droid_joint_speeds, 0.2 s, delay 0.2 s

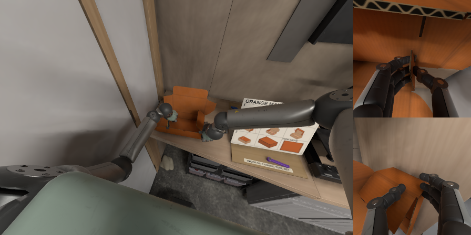R joints 94 16 -127 103 -44 -35 -27, 578 -51 76, 54 9 -84, -79 -28 -54, 30, tips 0 -23 144, 23 24 146, 0 25 146, -23 29 147. L joints 19 11 -11 89 -28 -75 -46, 658 199 46, 49 2 -87, -6 100 -1, 0, tips 0 8 144, 23 -10 147, 0 -6 147, -23 -3 144. Torso joints 919. Base. Camera 125 17 717, 62 17 -76, 26 -97 0

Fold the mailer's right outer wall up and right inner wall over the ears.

[-0.06, 0.10, 0.04, 0.11, 0.03, -0.22, 0.24, 0.77, 0.000, -0.005, 0.003, 0.000, 0.000, 0.000, 0.000, 0.000, 0.000, 0.000, 0.000, 0.000, 0.00, 0.00, 0.00, 0.01, 0.00, 0.00, 0.00, 1.00, 0.000, 0.000, 0.000, 0.000, 0.000, 0.000, 0.000, 0.000, 0.000, 0.000, 0.000, 0.000, -0.001, 0.000, 0.000, 0.00]
